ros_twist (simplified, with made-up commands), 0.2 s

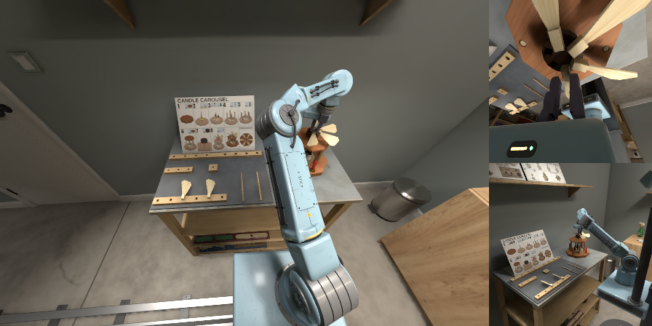R 608 -168 231, 1 2 -100, -35 -94 -2, 15. Base. Camera 20 181 660, 68 -3 -73, -5 -100 0

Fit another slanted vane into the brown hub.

twist: {linear: {x: -0.009, y: 0.015, z: 0.081}, angular: {x: 0.00, y: -0.01, z: 0.09}}
gripper: {position: 0.026}
cmd_vel: {linear: {x: 0.000, y: 0.000}, angular: {z: 0.00}}
